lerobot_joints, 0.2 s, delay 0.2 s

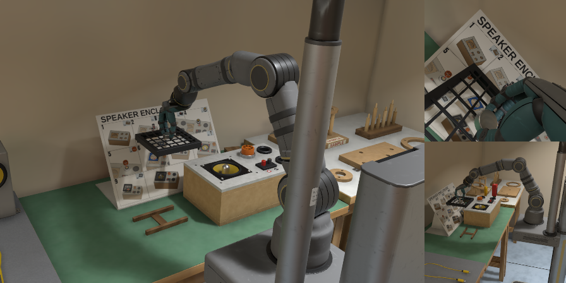R joints -6 22 -3 89 -1 32 5, 596 44 237, 0 0 -100, 100 1 0, 22, tips 13 20 104, 20 55 105, 4 53 105. Torso joints 577. Base. Camera -491 657 729, 75 -54 -38, -57 -82 5
{"j1.pos": -6.1, "j2.pos": 22.2, "j3.pos": -2.8, "j4.pos": 89.3, "j5.pos": -1.5, "j6.pos": 31.8, "j7.pos": 4.5, "grip.pos": 27, "thumb_x.pos": 12.7, "thumb_y.pos": 19.8, "thumb_z.pos": 104.2, "index_x.pos": 19.8, "index_y.pos": 54.6, "index_z.pos": 105.3, "middle_x.pos": 4.2, "middle_y.pos": 53.2, "middle_z.pos": 104.9, "t1.pos": 577.1, "forward.pos": 0.0, "left.pos": 0.0, "turn_left.pos": 0.0}

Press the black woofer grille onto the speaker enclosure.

{"j1.pos": 13.2, "j2.pos": 13.1, "j3.pos": 3.2, "j4.pos": 106.3, "j5.pos": 14.1, "j6.pos": 25.0, "j7.pos": -21.6, "grip.pos": 8, "thumb_x.pos": 14.8, "thumb_y.pos": 41.8, "thumb_z.pos": 97.1, "index_x.pos": 18.1, "index_y.pos": 42.5, "index_z.pos": 101.2, "middle_x.pos": 4.3, "middle_y.pos": 42.4, "middle_z.pos": 100.0, "t1.pos": 577.2, "forward.pos": -0.1, "left.pos": 0.1, "turn_left.pos": 0.0}
